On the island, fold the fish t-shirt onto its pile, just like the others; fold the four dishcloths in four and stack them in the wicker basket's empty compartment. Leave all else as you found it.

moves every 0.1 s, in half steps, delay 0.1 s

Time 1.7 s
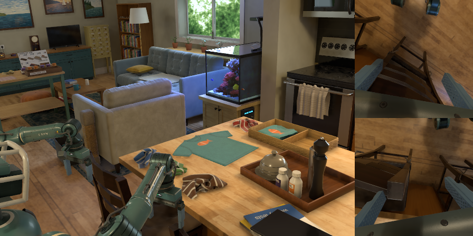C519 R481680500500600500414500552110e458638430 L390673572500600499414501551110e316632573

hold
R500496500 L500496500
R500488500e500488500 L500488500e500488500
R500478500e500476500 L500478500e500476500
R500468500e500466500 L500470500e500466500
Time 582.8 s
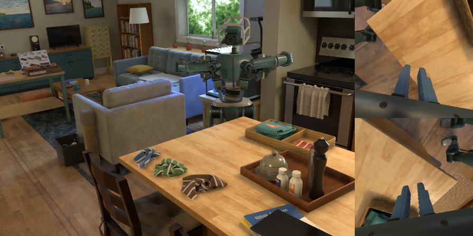C519 R561667802518598498511500599015e494619851 L593666798486599502489500401015e668609829

B505470530
B505471527
B504473525
B504476523
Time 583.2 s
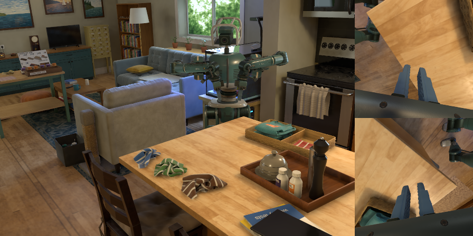C519 R558667798518598500502500600015e487619842 L591666798486599500498500400015e662609835

B503479521
B503482518
B502485514
B502488511
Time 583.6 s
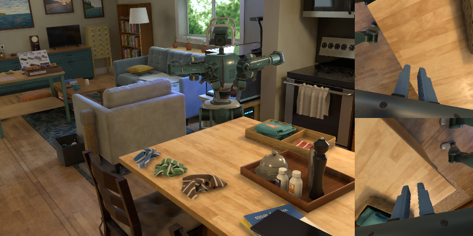C519 R556667796518598501496500600015e483619836 L589666797486599500504500400015e658609839

B501491509
B501495506
hold
B500499500
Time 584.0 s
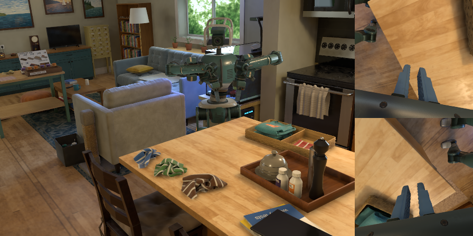C519 R556667795518598501493500600015e482619833 L589666797486599499507500400015e657609840

B500497500
B501496502
B502494503
B503492503
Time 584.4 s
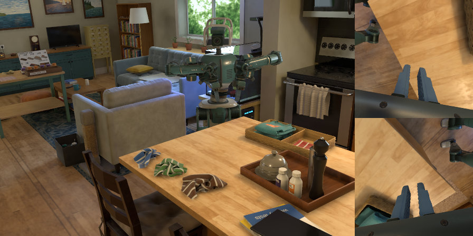C519 R555667795518598501493500600015e481619833 L588666797486599499507500400015e656609840

B504491503
B504489504
B504488505
B505486506
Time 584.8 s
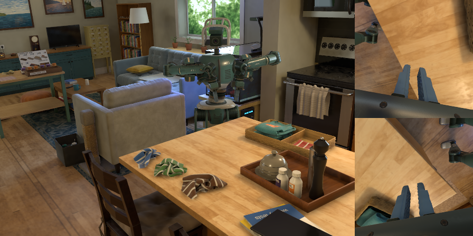C519 R552667793518598502492500600015e478619830 L585666795486599499508500400015e652609839

B506484506
B507483506
B507481507
B507480508
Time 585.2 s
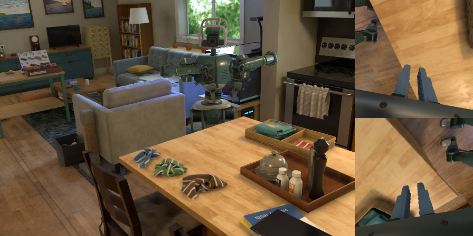C519 R547667789518598502490500600015e472619825 L580666793486599499510500400015e646609838

B508479509
B508477509
B509475509
B510474510
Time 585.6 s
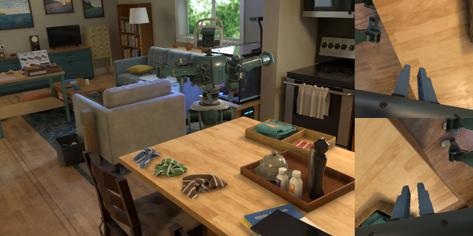C519 R541667785518598502487500599015e464619818 L574666789486599498513500401015e639609836

B510473511
B510472511
B511471511
B511470512
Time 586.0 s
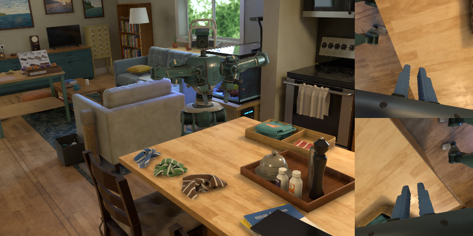C519 R534667779518598503484500599015e456619809 L566666784486599498516500401015e629609833

B512469513
B512467513
B512466513
B513466513
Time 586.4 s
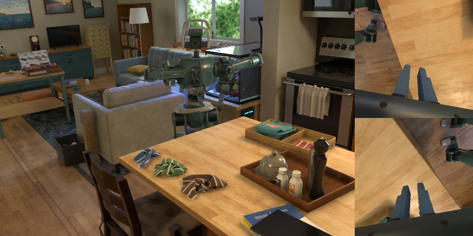C519 R525667772517598504480500598015e446619799 L557666778486599497520500402015e618609830

B513465514
B513464514
B514463514
B514463514
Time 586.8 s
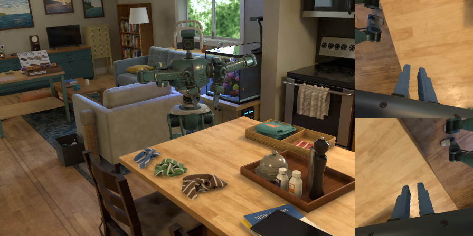C519 R516667764517598504476500597015e435619787 L548666771486599497524500403015e606609825

B514462515
B514462516
B515461516
B515461515
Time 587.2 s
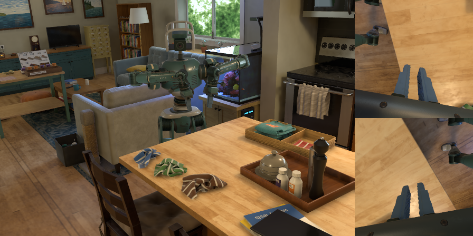C519 R507667754517598505471500596015e425619774 L538666764486599496529500404015e594609820

B515460515
B515460515
B515460516
B515461516
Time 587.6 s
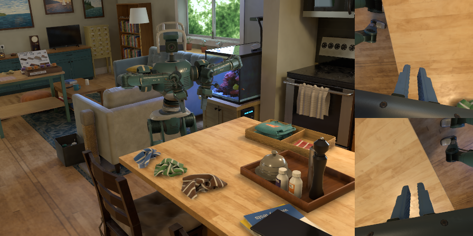C519 R497667744517598506467500594015e415619759 L528666755487599495533500406015e581609814

B515461515
B514460515
B514460516
B515461516
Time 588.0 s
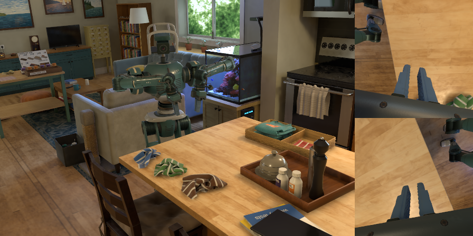C519 R488667733517598507462500593015e405619745 L518666745487599495538500407015e569609807

B515461515
B515461515
B514461515
B514462515
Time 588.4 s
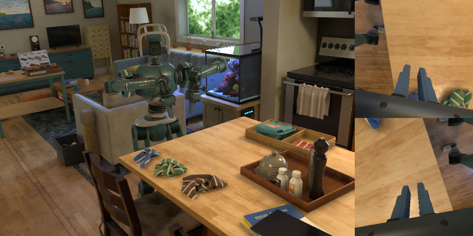C519 R480667722516598508458500591015e396619730 L510666736487599494542500409015e557609800

B514463515
B514464514
B514464514
B513464514
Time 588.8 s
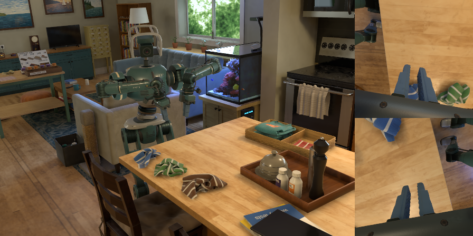C519 R473667711516598508454500589015e389619715 L502666726487599494546500411015e546609792

B512465514
B512467513
B512468512
B512468512
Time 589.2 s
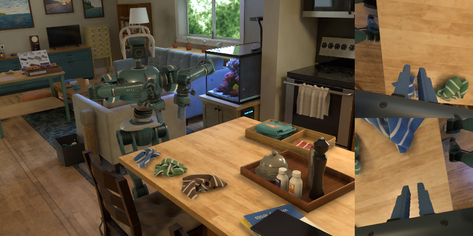C519 R466667701516598509450500587015e383619702 L495666718488599493550500413015e536609786

B512469512
B511471512
B510472511
B510473511
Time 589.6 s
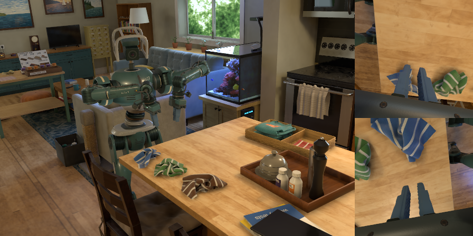C519 R461667692515598510447500585015e377619690 L489666709488599493553500415015e528609779

B510474510
B509475509
B508477509
B508479509
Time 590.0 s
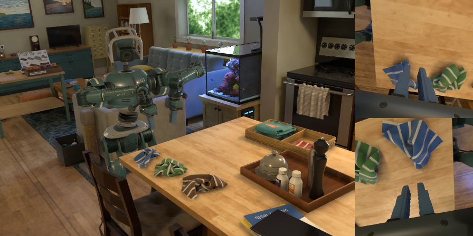C519 R457667684515598510444500583015e373619680 L484666702488599492555500417015e521609773

B507480508
B507481507
B506483507
B506485506
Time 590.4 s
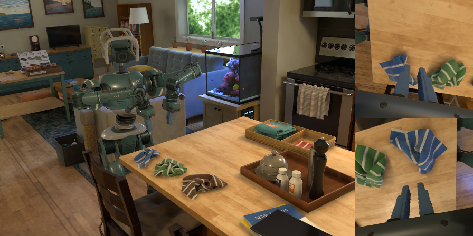C519 R454667678515598510442500582015e371619672 L481666697488599492558500418015e517609769

B505486505
B505487505
B504489504
B503491504
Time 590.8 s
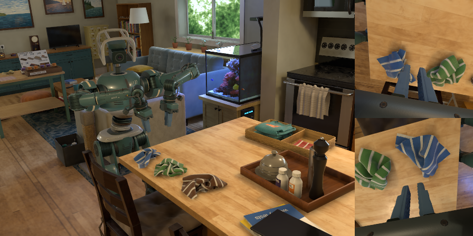C519 R452667674514598511441500581015e369619666 L478666693489599492559500419015e513609766

B502493503
B502494502
B502496501
hold
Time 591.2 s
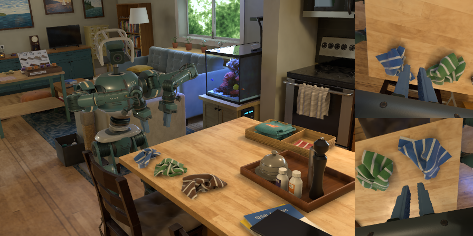C519 R451667672514598511440500580015e368619664 L477666691489599492560500420015e512609764

hold
hold
hold
hold
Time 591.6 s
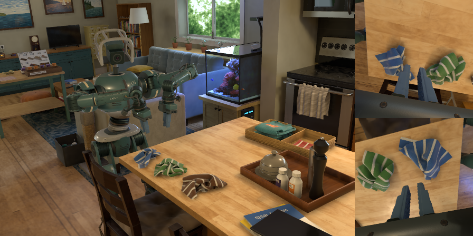C519 R451667671514598511440500580015e368619664 L477666691489599492560500420015e512609764

R492512512500512500515 L496512503500514500513
R486524523498526502500 L493522505500528500500
R483528526498530502500 L491526506500532498500
R483526526500528502500 L493526505500532498500
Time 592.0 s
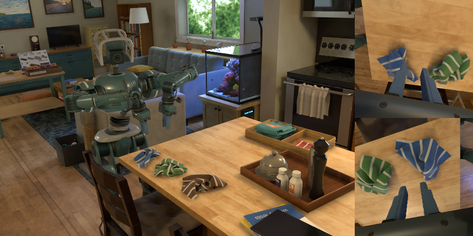C519 R449670675515599508451500587030e366620663 L476669692488599493548500412028e512612763

R483528528500530502500 L491526508500532498500
R483526528498530502500 L491528508500532498500
R483526526498528502500 L493526505500532500500
R483526528500528502500 L491526506502532500500e499510494
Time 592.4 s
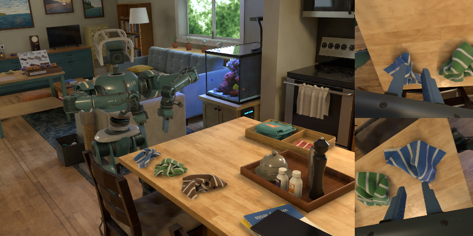C519 R445676681515599504471500596030e363621663 L475675693488599496525500403028e513616762

R483528528500530502500 L493526505500530498500e496506493
R483528526498530502500e498496500 L491526506500530498500
R489530525498528500500 L487528507500530498500
R495532525500526500500 L485532505500530500500
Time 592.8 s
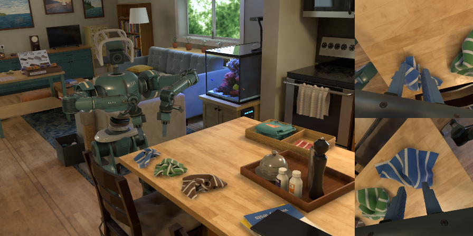C519 R441682687514599500494500600030e363621663 L473681694488599500501500400028e512618760

R495534525500526502500 L482532503500530500500
R495534525498526502500 L482532503498530498500
R495534525498526500500 L482530503498530498500
R495534525500526500500 L482532503498528500500
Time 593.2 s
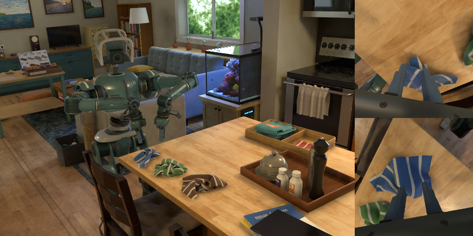C519 R440690693513599497514501599030e366623663 L469688695489599502478499402028e511622758

R494534524500526500500 L482532503498528500500
R495534525498526500500 L482532503500530498500
R495534525498528500500 L482532503500530498500
R494532524500526502500e525508503 L484530503498526500500e492508491
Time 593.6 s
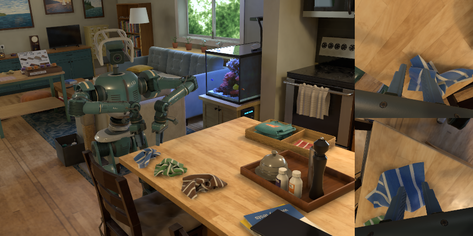C519 R439697698511599494533502594030e371627663 L465695696490599504456499410028e510627755

R499520515500514502500 L492518502498516500500e495502493
R501506504500504500500 L498504500e500502500
hold
hold
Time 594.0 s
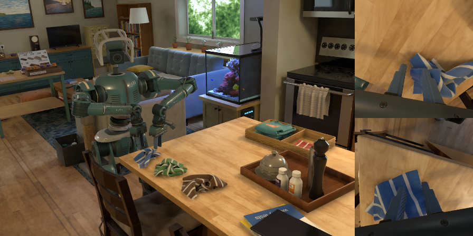C519 R438701701510599493542502591030e373627664 L463699696490599504447498415028e509627754

R498512502500496500500 L500514502498500500500
R496526503500494502500 L503528504496500501500
R496530503500494502500 L503534504496500501500
R498528502500494502500 L503532504496500501500
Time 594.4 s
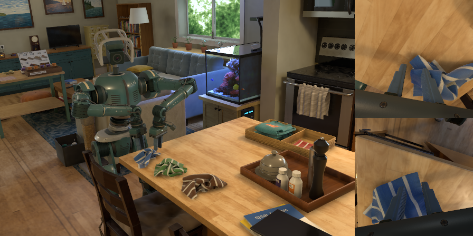C519 R438705701509599493540502592030e374630664 L464703697490599502448496415028e510630755

R498522502 L502522502
R500514500 L500514502
R500510500 L500512500
R498510500 L500512498
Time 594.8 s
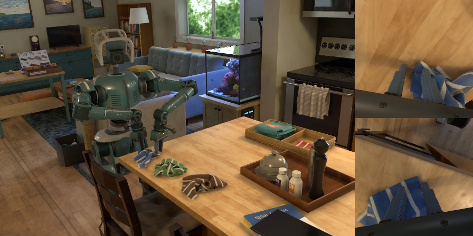C519 R438709702509599494537503593030e374632664 L464707697490599501448495415028e511632755

R500512500 L500512498
R500510500 L500510500
R500506500 L500506502
L500504502
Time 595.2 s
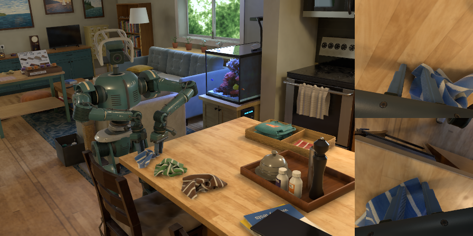C519 R438710702509599493538503593030e374633664 L464709697490599500447495415028e510633755

hold
L500504500500500500500
hold
L500504502502500498500
L500502502513500491500
L500502502522502488500
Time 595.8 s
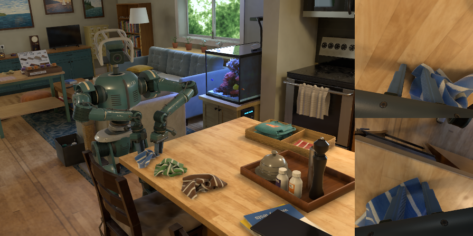C519 R438710702509599493538503593030e374633664 L464709697491600501448496415029e509633754

L500502502517502491500
hold
hold
R500506498500500500490 L500506500502500498472
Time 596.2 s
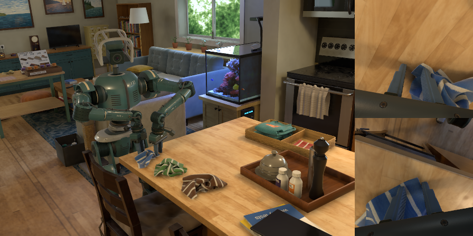C519 R438710702509599493537503593030e374633664 L464708697496599510447506415028e506632750

R499506496500500500490 L497506496
R499506494500500500490 L497504496502500500500e492498491
R497506494500500502490 L497504496e493494493
R497506494500500502490 L499504496e495500495
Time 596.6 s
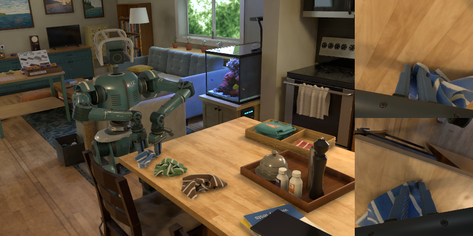C519 R437710701509599493537503593016e374632664 L463709696496599510447507416005e505632749

R497506496502500500494 L499504496e495502495
R500506498502500500495 Le498498498
L500504498
hold
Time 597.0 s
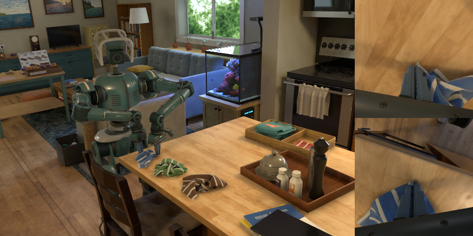C519 R437710700509599494537503593003e373633663 L463708696496599510447507416002e504631749

hold
R498486498502496500500 L502486500496496503500
R497466496504494499500 L506468501495494505500
R497454496504494497500e484470499 L508456500493492507500
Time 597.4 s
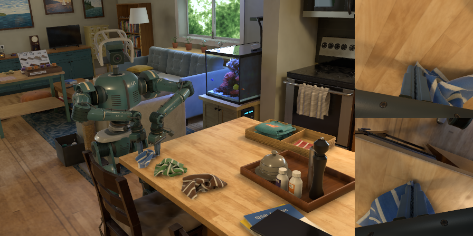C519 R437708700509599495536502593003e371631663 L463706696495599509448505414002e506630751

R496450499502492500500 L507452503493490507500
R496446493502484500500 L510450510498482509500
R497444486500478500500 L516448517502474510500
R497442486500476500500 L518442521504472509500
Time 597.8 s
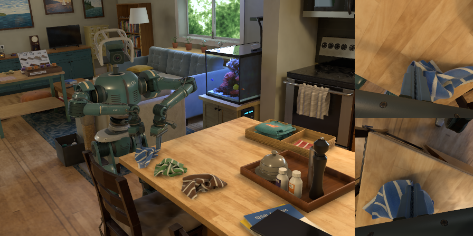C519 R436697699511599497527500596003e367624663 L465696697488599505458499409002e512625757

R497442486500474500500 L519442523504472511500
R497442484500474502500 L521444522502470512500
R497442484500474502500 L518444521502470510500e520476541
R497442486500474500500 L518444521504470509500e519474543
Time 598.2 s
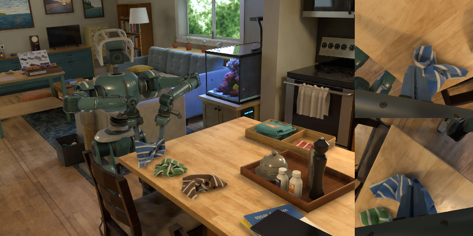C519 R436684695511599499507500600003e362619663 L469683702479598503480498402002e517621767

R495444485500476500500 L518444521504470511500e516478542
R497444484500476500500 L520444520502470512500
R497442486500474500500e489474506 L520444520502472510500
R499438486500474500500 L516440519500472510500
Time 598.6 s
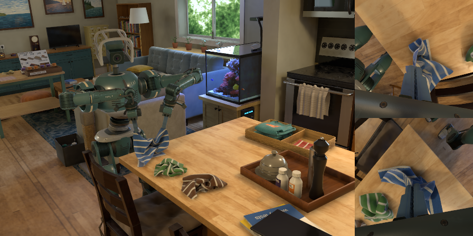C519 R435671692511599502488500599003e359614664 L473670707471596498503499400002e521616776

R499436484500476500500 L513436516498472511500
R501436484500476500500 L513436516498472511500
R501436485500476498500 L513434516496470511500
R501436485502476498500 L513434516496470511500e505480546
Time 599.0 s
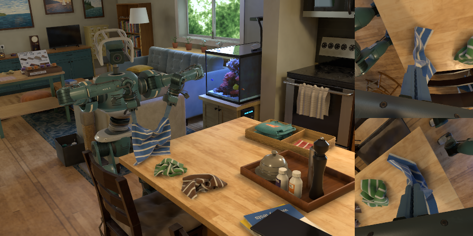C519 R435656688511599504469500595003e358610665 L476656710464593490525499403002e523613786

R501436484502476498500 L513434516496472511500e502478542
R501436485500476500500 L515436513498472511500e501482538
R501436485500476500500 L515436513498472511500
R501436485500476498500 L515434515496472509500
